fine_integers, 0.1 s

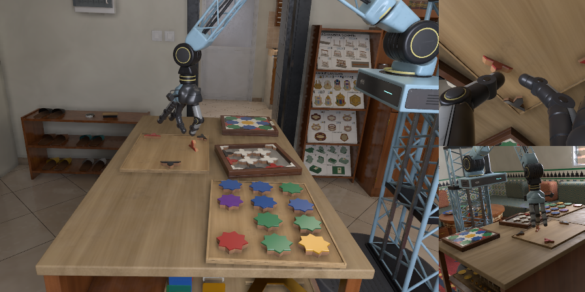R 807 -54 80, -1 0 -100, 78 -63 -1, 21, tips 0 -24 176, 30 125 157, 0 21 179, -30 125 157. Base. Camera 680 1173 466, 0 -94 -34, -100 -2 4
80711,-5444,7970,-28333,-13475,127,2145,0,-2353,17585,3034,12494,15681,0,2122,17852,-3034,12457,15712,0,0,0

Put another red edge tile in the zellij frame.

84876,-7895,7850,-27235,-15671,9,2156,0,-2343,17592,3034,12492,15694,0,2059,17838,-3034,12505,15702,1,1,-1
